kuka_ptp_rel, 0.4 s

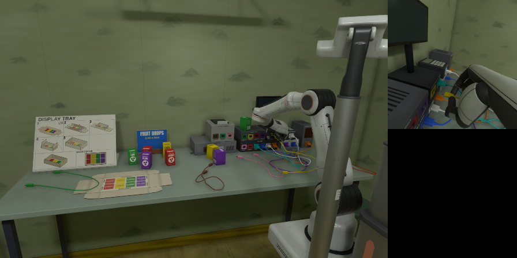R joints -4 20 94 -81 73 113, 730 -147 921, 43 -20 -88, -7 -98 19, 0, tips 25 52 153, 26 80 157, 9 64 89, -14 61 79, -31 59 72. Torso joints 344. Base. Camera -563 670 1391, 94 -21 -27, -21 -98 1

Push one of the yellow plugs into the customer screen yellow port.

PTP_REL {A1 -0.16, A2 0.56, A3 -0.62, A4 -0.23, A5 0.57, A6 -0.19}
SET_thumb({thumb_x -1.7, thumb_y -13.2, thumb_z 7.2})
SET_index({index_x -3.5, index_y 12.0, index_z 8.0})
SET_middle({middle_x 0.0, middle_y 0.3, middle_z -0.8})
SET_ring({ring_x 0.1, ring_y 0.1, ring_z -1.2})
SET_little({little_x -0.7, little_y 1.2, little_z -2.1})
